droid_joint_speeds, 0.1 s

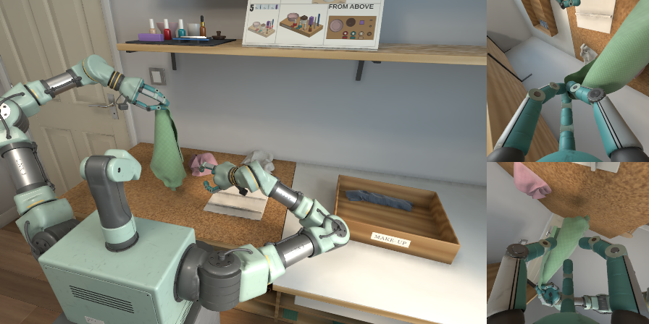R joints 76 45 -45 137 -126 72 103, 436 -35 166, 46 80 -38, -87 50 0, 40, tips 0 -28 147, 24 14 147, -24 14 147. L joints 159 39 -134 82 -29 67 122, 505 147 389, 40 -75 -53, -25 47 -85, 0, tips 0 5 148, 4 -7 147, -7 -7 149. Torso joints 129. Base. Camera -332 -365 666, 85 22 -47, 25 -97 1

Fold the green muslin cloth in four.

[0.00, 0.00, 0.00, 0.00, 0.00, 0.00, 0.00, 0.72, 0.000, 0.000, 0.000, 0.000, 0.000, 0.000, 0.000, 0.000, 0.000, 0.00, 0.00, 0.00, 0.00, 0.00, 0.00, 0.00, 0.97, 0.000, 0.000, 0.000, 0.000, 0.000, 0.000, 0.000, 0.000, 0.000, 0.000, 0.000, 0.000, 0.00]
